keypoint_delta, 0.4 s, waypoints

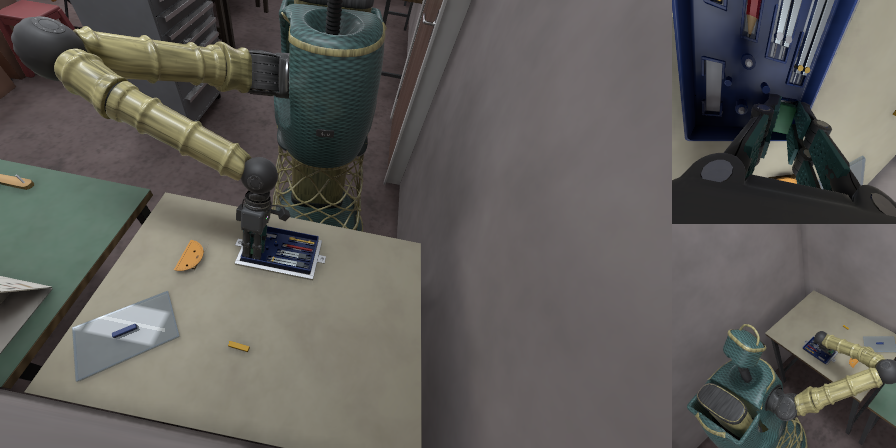R -155 744 451, -11 94 -32, -16 -33 -93, 20. Base. Camera 776, 8 80 60, 99 -10 0

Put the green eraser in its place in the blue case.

R486501502522499491524503502 B500500500
